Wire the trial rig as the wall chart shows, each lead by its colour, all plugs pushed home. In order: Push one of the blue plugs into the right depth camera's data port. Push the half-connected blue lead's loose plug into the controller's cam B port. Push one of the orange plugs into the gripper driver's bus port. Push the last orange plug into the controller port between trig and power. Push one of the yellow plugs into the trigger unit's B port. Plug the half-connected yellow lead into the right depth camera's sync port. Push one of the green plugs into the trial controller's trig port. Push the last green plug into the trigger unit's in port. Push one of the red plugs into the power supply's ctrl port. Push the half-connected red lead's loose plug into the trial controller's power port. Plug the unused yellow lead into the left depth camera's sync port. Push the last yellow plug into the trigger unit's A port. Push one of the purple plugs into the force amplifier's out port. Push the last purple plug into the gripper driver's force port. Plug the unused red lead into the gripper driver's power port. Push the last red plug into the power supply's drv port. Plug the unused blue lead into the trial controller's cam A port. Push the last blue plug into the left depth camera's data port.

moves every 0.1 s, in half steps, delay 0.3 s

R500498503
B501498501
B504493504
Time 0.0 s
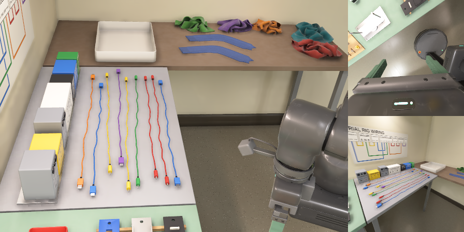C534 R561648383500600500534500594110e618545442

B508485509
B512477514
B516470518
R500500503 B519463521
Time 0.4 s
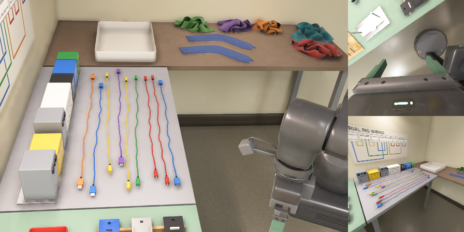C534 R562648385500600500533500594110e618545445

B522457525
B526452529
B529448532
B531444534
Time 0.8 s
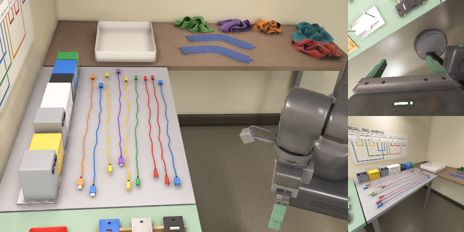C534 R565648397500600500527500596110e617545460

B532441535
B533439536
B534438537
B535438538
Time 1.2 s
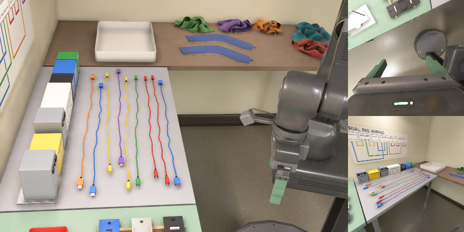C534 R567648415500600500517500599110e612545484

B535438538
B534439537
B532442535
B530446533
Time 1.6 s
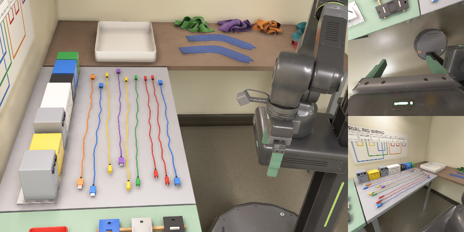C534 R567648436500600500506500600110e605545509

B527450530
B524454527
B521460524
B518466521
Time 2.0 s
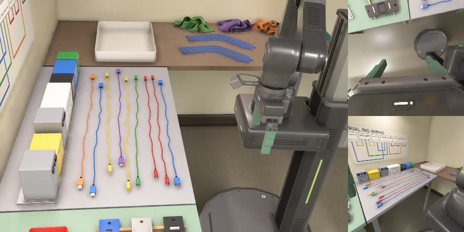C534 R566648455500600500496500600110e596545531

B515473516
B511480512
B506487507
hold
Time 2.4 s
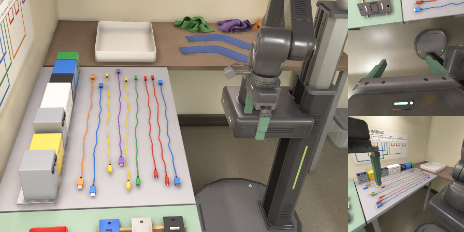C534 R564647467500600500490500599110e589545545

hold
hold
hold
hold
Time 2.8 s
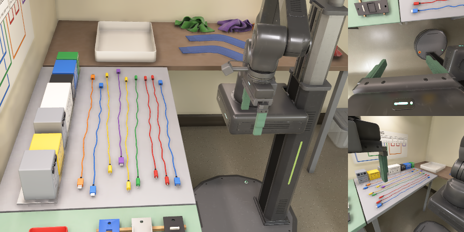C534 R563648469500600500489500599110e587545547

hold
R500508503e500510500
R500524503e500526500
R499540501e500540497
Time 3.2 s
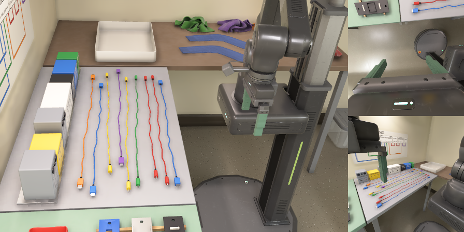C534 R563648469500600500489500599110e587545547

R499550501e500544494
R499550501e500544494
R500544503e500542497
R500540503e500542500
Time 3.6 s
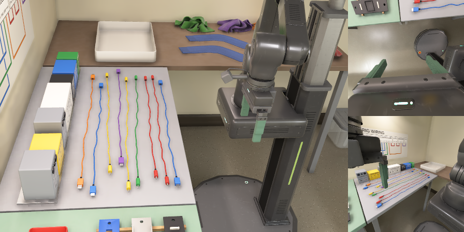C534 R563656469500600500489500599110e587552547

R500536503e500542503
R499524501e500538506
hold
hold
